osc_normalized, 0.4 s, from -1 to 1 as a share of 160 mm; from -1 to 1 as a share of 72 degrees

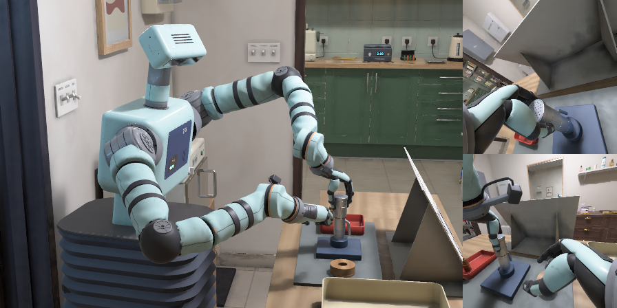R 505 -95 143, -3 77 -64, 100 8 5, 25, tips 13 13 104, 12 65 105, 5 37 62. L 544 54 146, 2 1 -100, -69 -73 -2, 27, tips 13 -19 104, 17 -60 105, 3 -58 104. Camera 726 -1706 729, -26 93 -24, 96 26 -1

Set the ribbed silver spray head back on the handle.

[0.000, 0.001, 0.000, 0.000, 0.000, 0.000, 0.37, 0.000, 0.000, 0.000, 0.000, 0.000, 0.000, 0.000, 0.000, 0.000, 0.008, 0.006, -0.008, -0.001, 0.006, -0.522, 0.68, -0.006, -0.004, -0.005, 0.000, 0.000, 0.000, 0.000, 0.000, 0.000]
